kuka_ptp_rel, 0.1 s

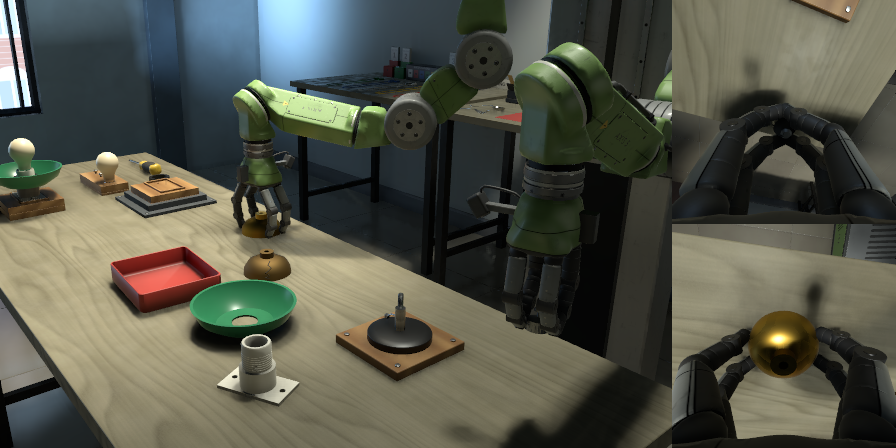R joints 58 -10 44 66 136 126 -12, 297 -538 15, 0 0 -100, 0 100 0, 70, tips 18 -44 147, 18 42 147, -18 42 147, -18 -43 147. L joints -1 -10 64 61 117 151 127, 501 187 132, 0 0 -100, -99 -14 0, 0, tips 20 1 146, 18 -5 145, -18 -1 144, -18 5 146. Torso joints 763. Base. Camera 1129 482 480, -68 -65 -33, -69 72 0

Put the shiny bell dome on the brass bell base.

R: PTP_REL {A1 0.00, A2 -0.36, A3 0.99, A4 0.17, A5 -0.81, A6 1.30, A7 -0.81}
R: GRIP(54.2)
